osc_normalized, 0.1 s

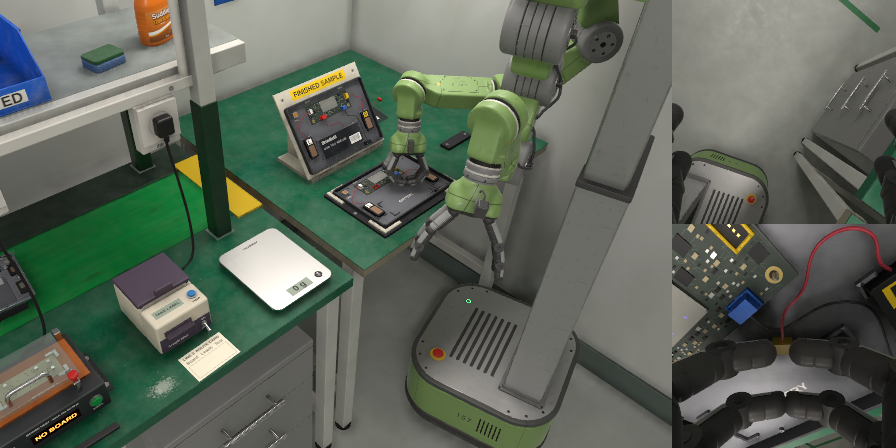R 344 69 779, -16 24 -96, -83 -56 0, 7, tips 18 -11 130, 18 11 130, -18 7 130, -18 -6 130. L 58 508 1012, -3 38 -93, 93 34 11, 126, tips 18 74 147, 18 -74 147, -18 -74 147, -18 74 147. Base. Camera -131 1280 1746, 37 -66 -65, -86 -51 3

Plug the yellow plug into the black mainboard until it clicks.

[0.000, -0.002, 0.022, 0.000, 0.000, 0.000, 1.00, 0.000, 0.000, 0.000, 0.000, 0.000, 0.000, 0.000, -0.006, -0.001, 0.000, 0.000, 0.000, 0.000, 0.000, 0.000, 0.000, 0.000, 0.000, -1.00, 0.000, 0.000, 0.000, 0.000, 0.000, 0.000, 0.000, 0.000, 0.000, 0.000, 0.000, 0.000, 0.000, 0.000, 0.000]
